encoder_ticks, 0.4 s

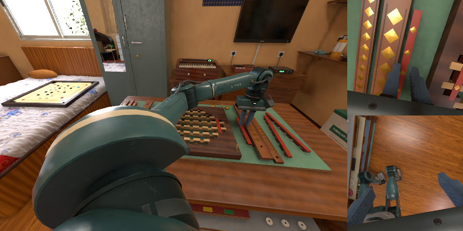R joints -7 130 35 98 -45 103 -151, 350 -329 1141, 0 0 -100, 0 -100 0, 110. L joints 77 47 -64 64 -101 102 -106, 555 381 862, -4 -7 -100, -87 50 0, 18. Torso joints 285. Base. Head 66 35. Camera 65 80 1230, 34 75 -57, 91 -41 0
1969,3532,2442,3168,1533,3225,334,110,2928,2583,1318,2772,900,3210,845,18,285,0,0,2048,2797,2444

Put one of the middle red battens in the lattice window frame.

1969,3531,2442,3167,1533,3225,333,110,2914,2600,1320,2796,904,3202,850,18,285,0,0,2048,2797,2444
